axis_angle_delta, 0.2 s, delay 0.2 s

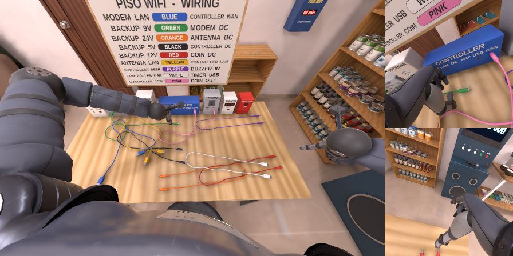R 451 -420 163, 34 3 -94, 10 -100 0, 72, tips 15 -12 123, 15 106 124, 6 43 74, -10 40 66, -21 39 60. L 550 245 52, 8 -14 -99, -88 -47 0, 12, tips 18 -28 107, 17 -66 108, 6 -43 74, -10 -40 66, -21 -39 59. Base. Head 13 54. Camera 121 17 621, 57 13 -81, 22 -97 0

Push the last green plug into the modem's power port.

right position: 0.0 0.0 0.0; gripper: 7.2; thumb: 0.0 0.0 0.0; index: 0.0 0.0 0.0; middle: 0.0 0.0 0.0; ring: 0.0 0.0 0.0; little: 0.0 0.0 0.0
left position: 0.1 0.3 -0.6; rotation: -0.01 0.01 -1.00 14.3; gripper: 1.2; thumb: 0.0 0.0 0.0; index: 0.0 0.0 0.0; middle: 0.0 0.0 0.0; ring: 0.0 0.0 0.0; little: 0.0 0.0 0.0
base: 0.0 0.0 0.0
